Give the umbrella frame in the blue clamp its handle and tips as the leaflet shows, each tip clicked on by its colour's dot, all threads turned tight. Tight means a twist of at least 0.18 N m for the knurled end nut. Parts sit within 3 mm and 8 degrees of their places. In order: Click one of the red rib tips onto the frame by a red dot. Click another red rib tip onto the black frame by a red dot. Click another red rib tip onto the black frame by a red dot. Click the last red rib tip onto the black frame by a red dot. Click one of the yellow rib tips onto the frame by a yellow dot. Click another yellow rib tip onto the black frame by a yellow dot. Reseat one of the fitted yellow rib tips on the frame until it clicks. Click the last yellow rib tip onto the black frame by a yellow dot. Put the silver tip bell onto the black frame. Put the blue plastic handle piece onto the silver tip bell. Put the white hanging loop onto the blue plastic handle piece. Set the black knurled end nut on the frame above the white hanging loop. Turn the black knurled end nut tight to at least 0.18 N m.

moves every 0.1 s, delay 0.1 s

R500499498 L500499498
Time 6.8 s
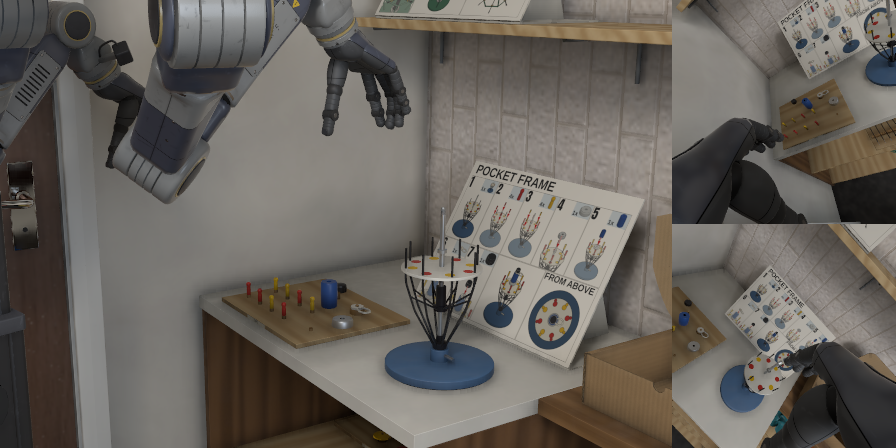C514 R504551586500600500570500571096t515488623i521606624m504606625r487607622l472604602e442554535 L420569622500600500430500429096t515512623i521394624m504394625r487393622l472396602e360575574

Lm500502500
Li498500500m500519499r500511501l500502501
Li496500500m500544485r500542494l502524507
Li495500500m501555462r502564467l506554496
Lm502542456r503551448l507561468
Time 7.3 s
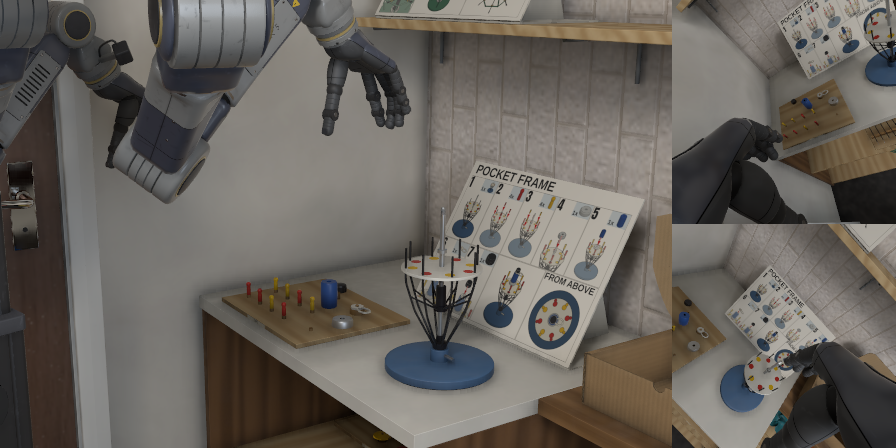C514 R504551586500600500570500571096t515488623i521606624m504606625r487607622l472604602e442554535 L420569621500600500430500429081t515512623i517394624m504438610r488437614l474422609e360575574

Li498500500m502518468r502524456l504538454
Lm501504487r501504479l502512463
Lm501501494l500500483
Lt500499500i500501500m500500496r500499495l501500494
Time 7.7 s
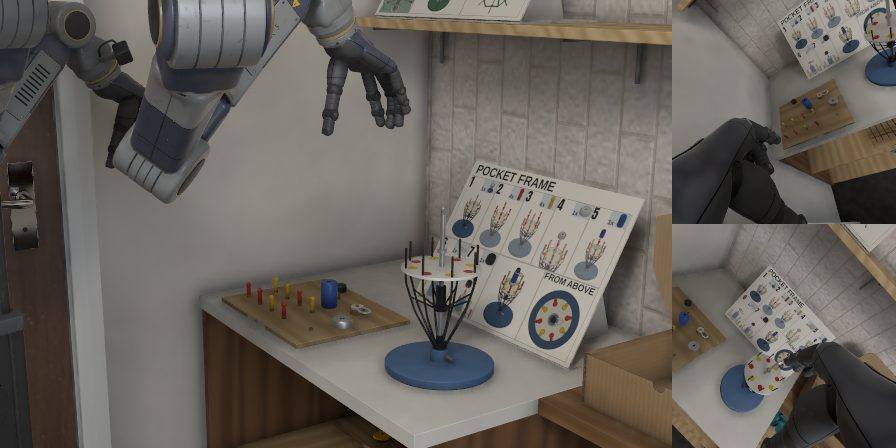C514 R504551586500600500570500571096t515488623i521606624m504606625r487607622l472604602e442554535 L420569621500600500430500429072t515512623i516395624m506456578r490461571l479461562e360575574

R503500493501500499500 L503505499t500491501i500509501
R506501485502501498500 L508513500t500487501i500512501
R512503473504502496500 L516524501t500485501i500515501r500500499
R519504461506502494500 L524535502t500487500i500514500
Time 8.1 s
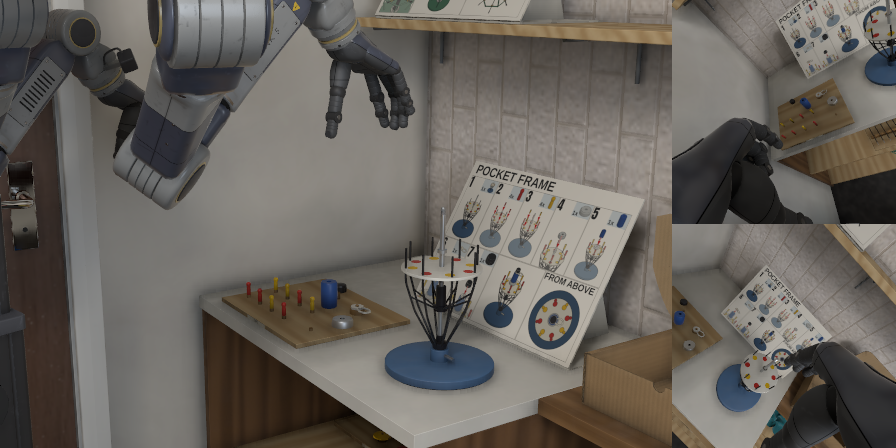C514 R506552580503600503571496570096t515488623i521606624m504606625r487607622l472604602e443557532 L424575622500600499430499429053t515500624i516407625m506456575r490460566l479461559e364578570

R523504453506502493500 L529542503t500487500i500513500e534517465
R524505450506503492500 L530544504t500486500i500512500e548517458
R523505450507503492500 L530545504t500487500i500512500e553512457
R523505451507503492500 L530546504t500490500i500512500e541506465
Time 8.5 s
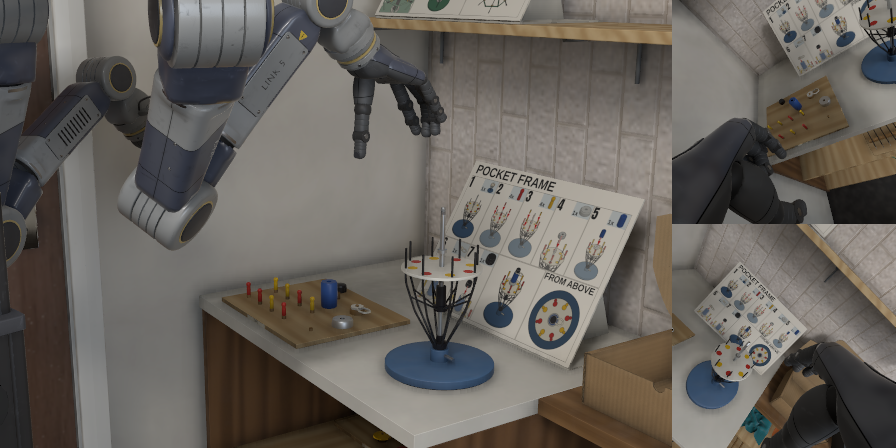C514 R517554560515598513572480566096t515488623i521606624m504606625r487607622l472604602e446568522 L437594624500600499430499429028t515484624i516424625m506456575r490460566l479461559e382584553

R523506451507503493500e510522471 L529546504t500491500i500512500
R523506452507503493500 L528546503t500492500i500510500
R522505453506503492500 L522538504t500491500i499505500
R521505454506502492500e513522449 L516526503t500498499i500504499m500500499
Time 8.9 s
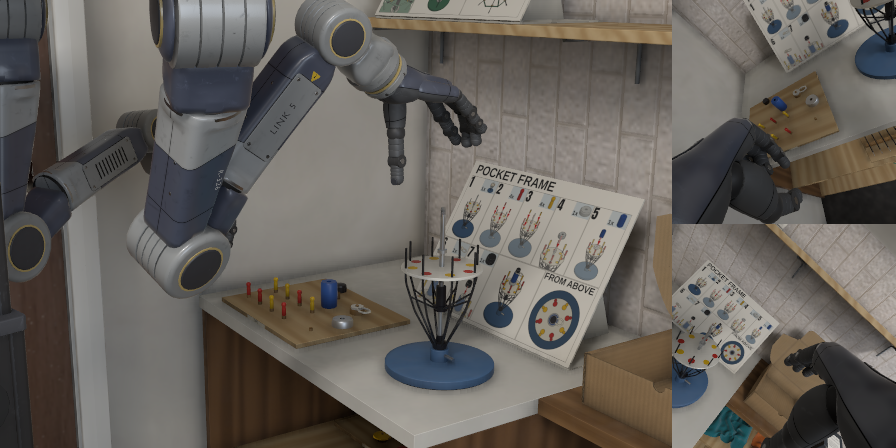C514 R527556540527594521572465560096t515488623i521606624m504606625r487607622l472604602e452579506 L449613626499600499430499429012t515473624i516436625m506456575r490460566l479461559e387585549

R518505459506502494500e510518444 L510515502t500499500i500501500e494500505
R514502468505502495500e503510458 L504506500t500495499i501506499e496500503
R512501474504502496500e492500491 Lt501482495i502517494m500500498r500500497l500499498e498500500
R511502476503502496500e485494516 Lt500499500i499500500m500500501r500500499l500499500
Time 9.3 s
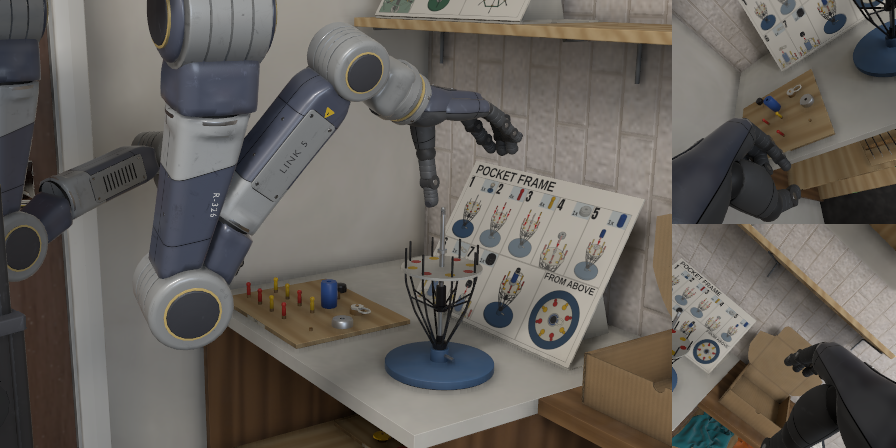C514 R535557525535589528570455556096t515488623i521606624m504606625r487607622l472604602e453583491 L451617626499600500430500429001t515466623i516444624m506456573r490460566l479461559e386585550

R512504473503502496500 Lt500503501i499494502m500500501l500500501
R517506464505502494500 Lr500500501
R519505459506503494500 Lr500500501
R515504466504503495500e509499509
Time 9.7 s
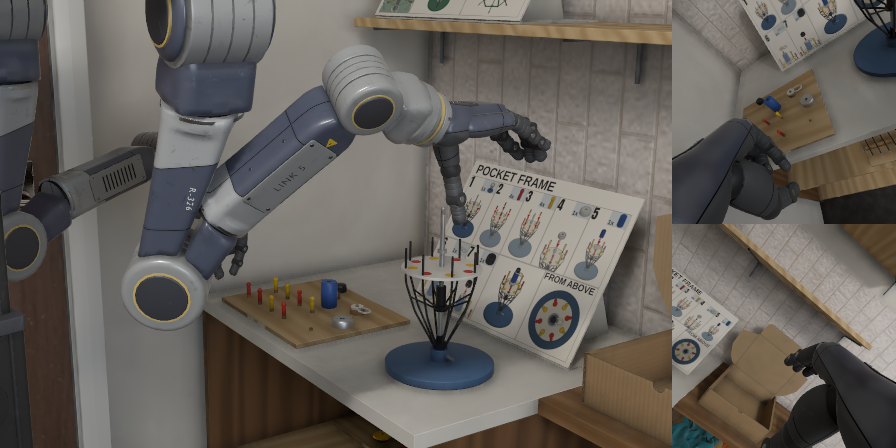C514 R542559512543584532568446550096t515488623i521606624m504606625r487607622l472604602e451581499 L451617627500600500430500429006t515469624i515438625m506456574r490460566l479461560e386585550

R509502478503501497500e509500507
R503501490e505499505
R500500498500500499500e501500502
L499500500
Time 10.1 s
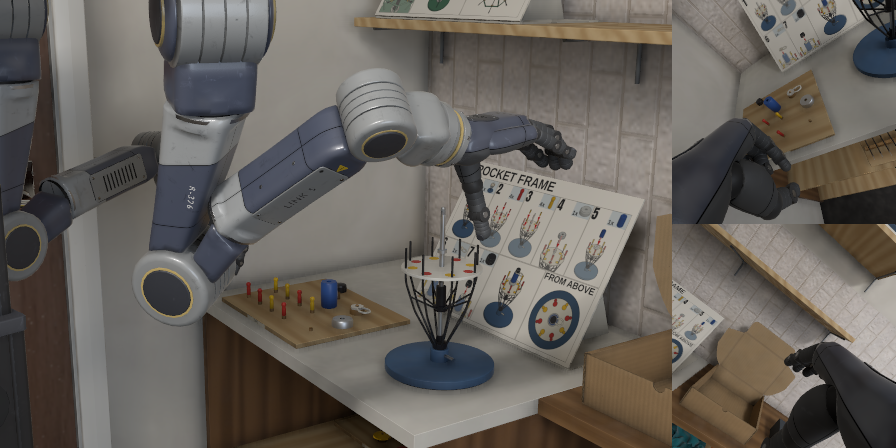C514 R545559506546582534566442548096t515488623i521606624m504606625r487607622l472604602e453580501 L451617627500600500430500429007t515469624i515438626m506456574r490460566l479461560e386585550

hold
hold
hold
hold
R499500499 L499499499
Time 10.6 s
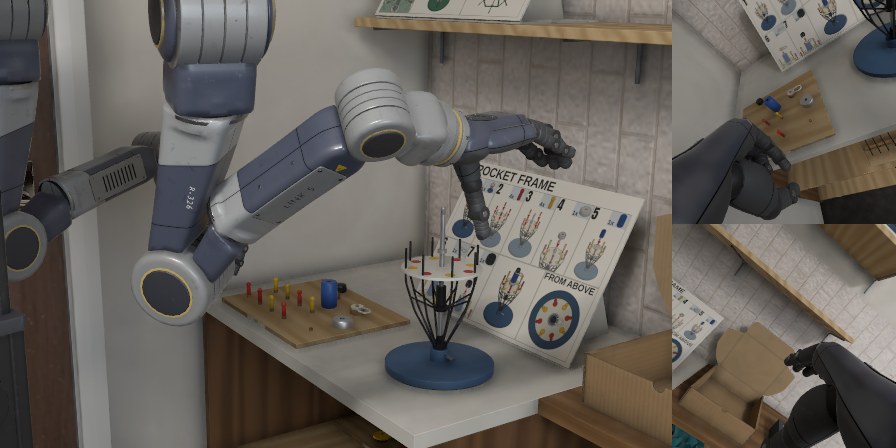C514 R545559506547582534566442548096t515488623i521606624m504606625r487607622l472604602e453581501 L451617627500600500430500429007t515469624i515438626m506456574r490460566l479461560e386585551

hold
L499499499
hold
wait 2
Re498502491
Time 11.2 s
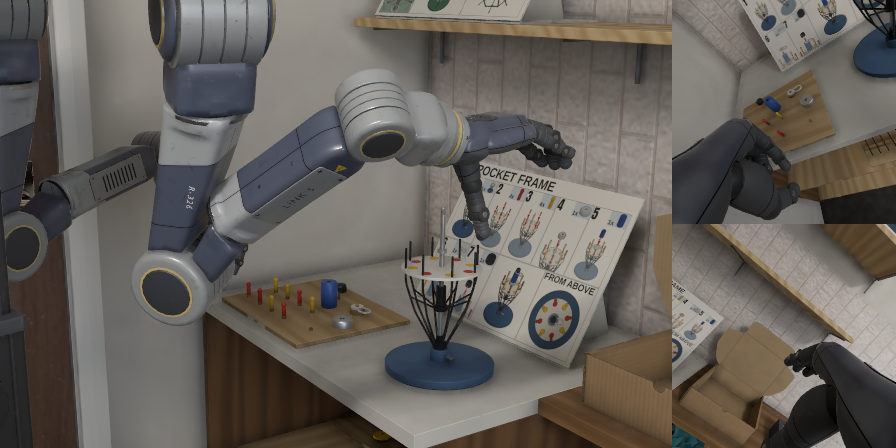C514 R545559506547582534566442548096t515488623i521606624m504606625r487607622l472604602e453581501 L451617627500600500430500429007t515469624i515438626m506456574r490460566l479461560e386585550

Re496503486
Re496503486
R499499498
hold
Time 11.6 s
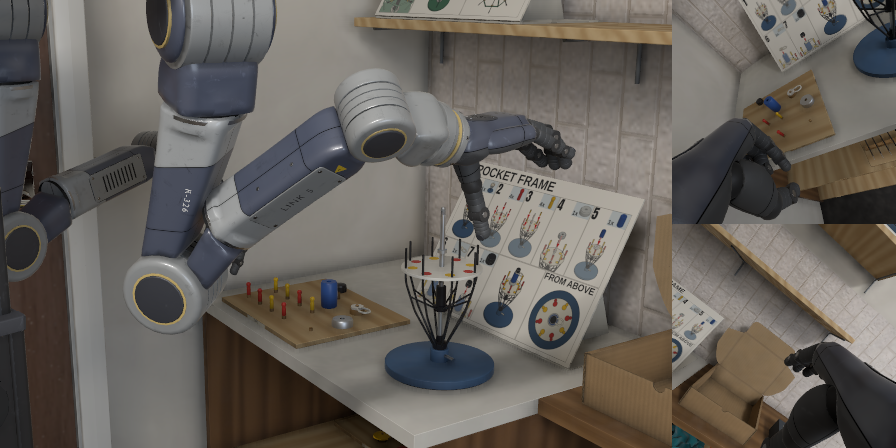C514 R544559506547582534566442548096t515488623i521606624m504606625r487607622l472604602e451582496 L451617626500600500430500429007t515469624i515438626m506456574r490460566l479461560e386585550

hold
hold
B502502499
B510508494
B521518487
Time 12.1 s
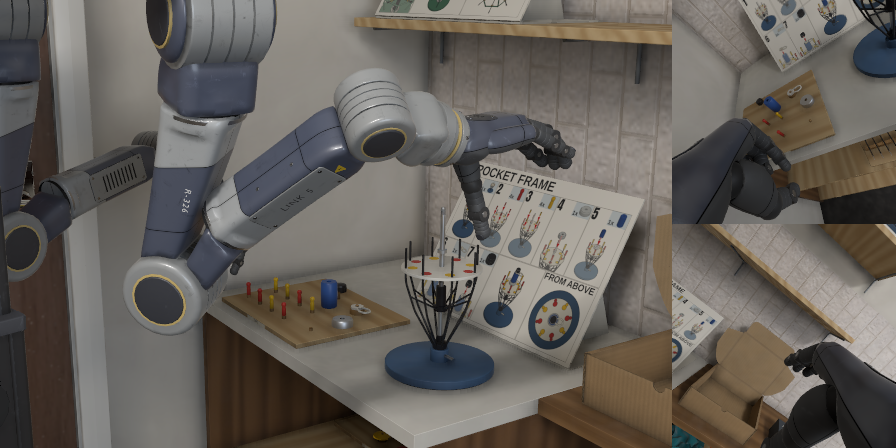C514 R545559506547582534566442547096t515488623i521606624m504606625r487607622l472604602e452582498 L452616627500600500429500429007t515469624i515438626m506456574r490460566l479461560e386585553

B532527481
B540533477
B544536474
B544537474
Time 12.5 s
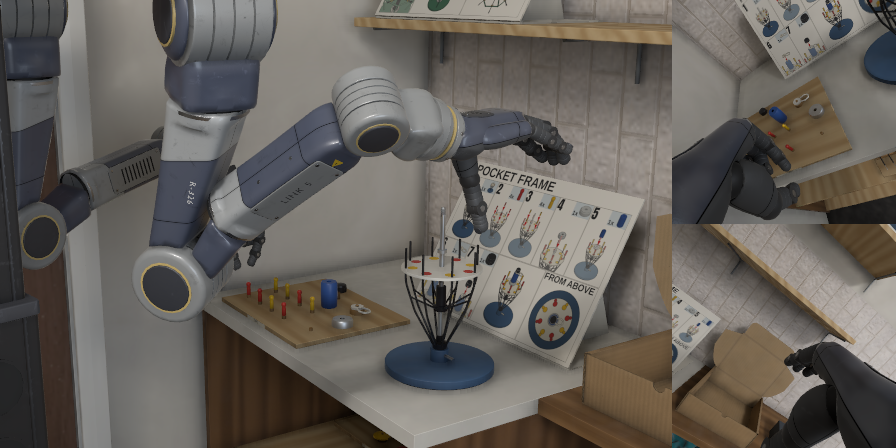C514 R546559517549582531569442544096t515488623i521606624m504606625r487607622l472604602e453582516 L461617643500600500426500433007t515469624i515438626m506456574r490460566l479461560e391585575

B540533476
B532527480
L499497495501500499500 B522519486
B511509493
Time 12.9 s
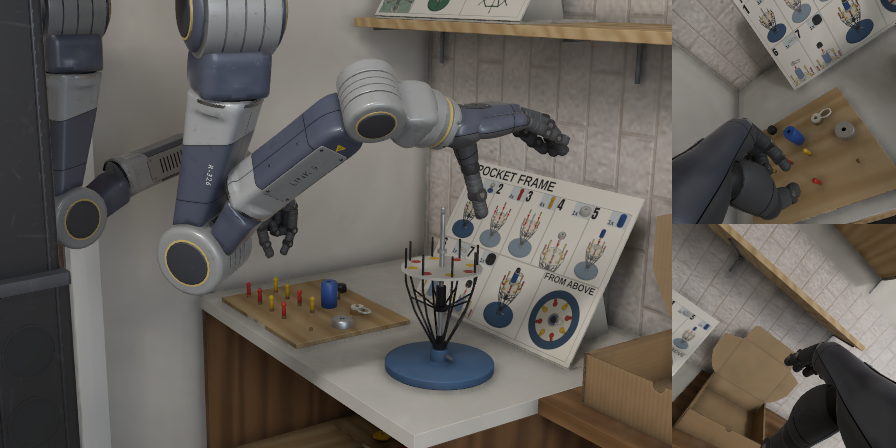C514 R549559531550582527572443539096t515488623i521606624m504606625r487607622l472604602e456582533 L473617662499600500421499439007t515469624i515438626m506456574r490460566l479461560e399585594

hold
R499500495
hold
hold
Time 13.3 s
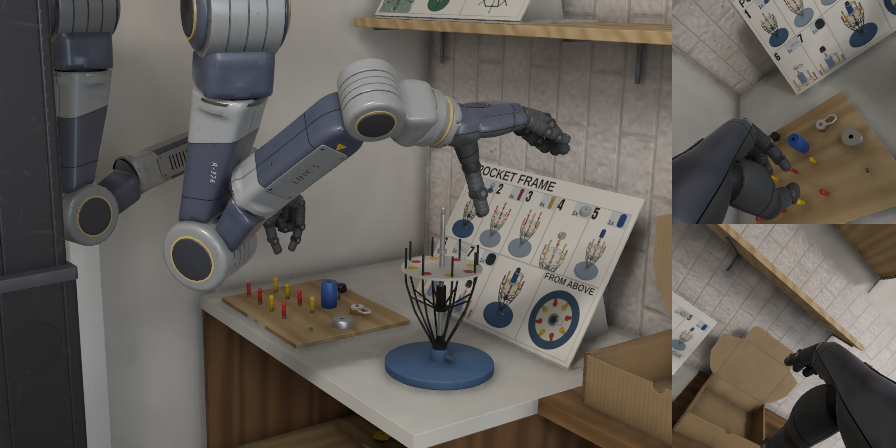C514 R549559529551582527572442538096t515488623i521606624m504606625r487607622l472604602e456582533 L474616662500600500421501439007t515469624i515438626m506456574r490460566l479461560e399585594

hold
hold
hold
hold
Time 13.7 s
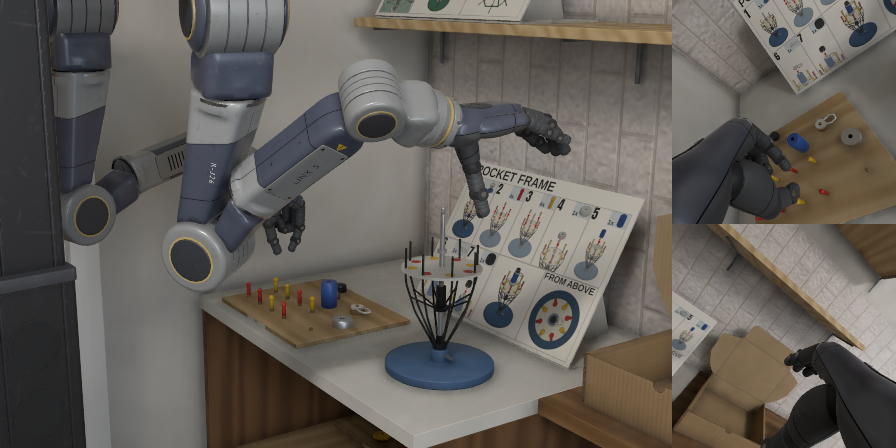C514 R550559531551582527572443539096t515488623i521606624m504606625r487607622l472604602e456582533 L474617663500600500421500439007t515469624i515438626m506456574r490460566l479461560e399585595

L499496498500503500500
L499494499500507500500
L498493500500512500500
L497494499500515500500
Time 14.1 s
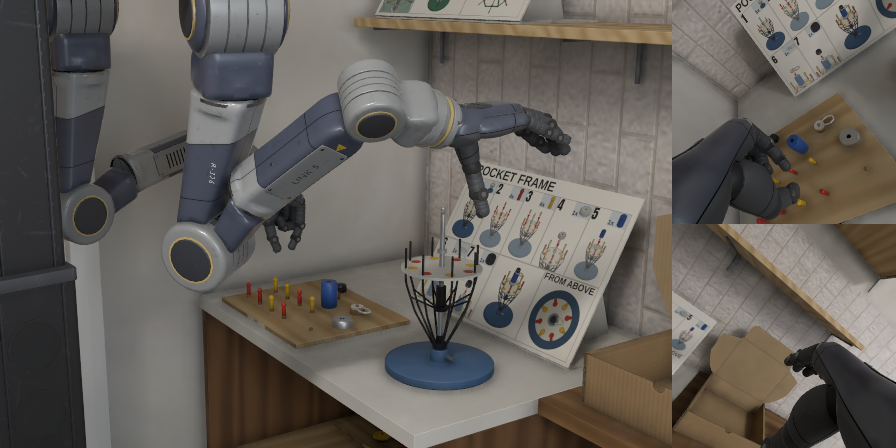C514 R549559530551582527572442539096t515488623i521606624m504606625r487607622l472604602e456582533 L474615662500600500417500445007t515469624i515438626m506456574r490460566l479461560e396585599

L496500499500516500500
L496507499500517500500
L497514499500516500500
L499519499500514500500
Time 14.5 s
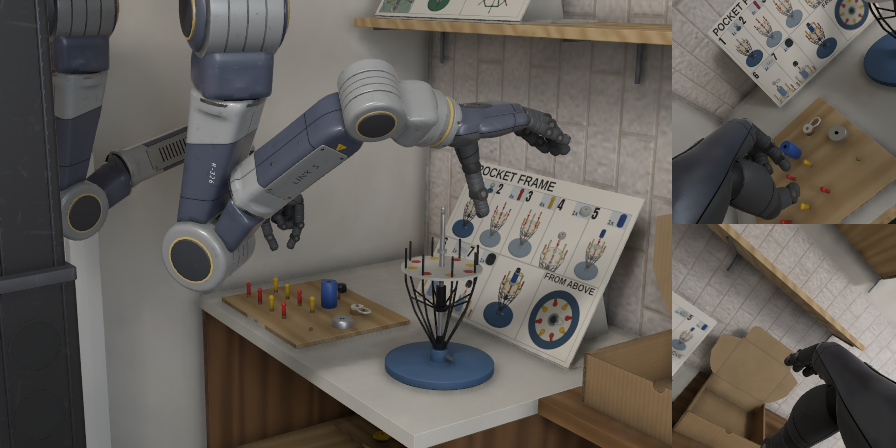C514 R549559531551582527572442539096t515488623i521606624m504606625r487607622l472604602e456582533 L473617662500600500406500467007t515469624i515438626m506456574r490460566l479461560e393584605

L499521499500514499500
L499521499500514499500e491496515
L499521499500513500500
L500522499500513500500
